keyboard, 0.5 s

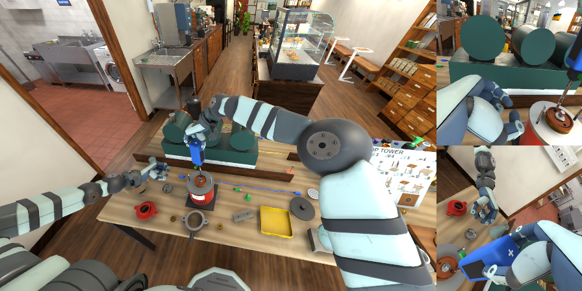R -85 406 404, 1 100 -3, -97 2 25, 35, tips 20 12 104, 19 61 105, 5 58 103, -8 32 49. L -217 551 374, 87 50 0, 0 -1 -100, 3, tips 14 -28 91, 15 -51 92, 5 -37 62, -9 -34 55. Base. Head 10 45. Camera 1565, 0 71 71, 100 0 0

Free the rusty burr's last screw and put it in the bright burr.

R> a1 r16 w1 x15 L> f1 w1
